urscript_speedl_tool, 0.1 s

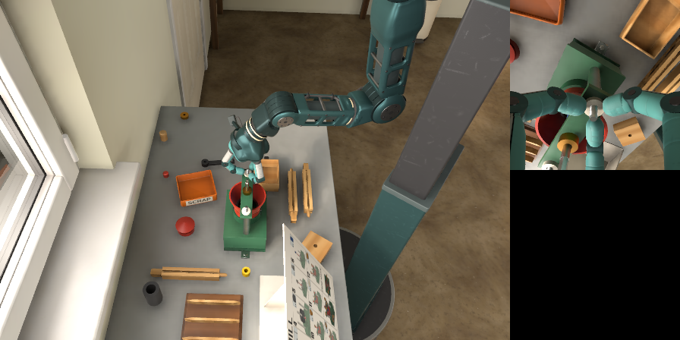R 6 870 693, 0 100 -1, 100 0 -2, 19, tips 0 -19 136, 16 9 136, -14 8 137. Base. Camera 1042, 2 78 63, 100 -3 0

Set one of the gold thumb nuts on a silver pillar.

speedl(in_tool([0.000, 0.000, -0.024, 0.00, 0.00, 0.00]), a=5)
rq_move(197)
set_thumb([0.000, -0.021, 0.000])
set_index([0.023, 0.017, -0.001])
set_middle([-0.027, 0.016, -0.001])
set_base([0.000, 0.000, 0.00])
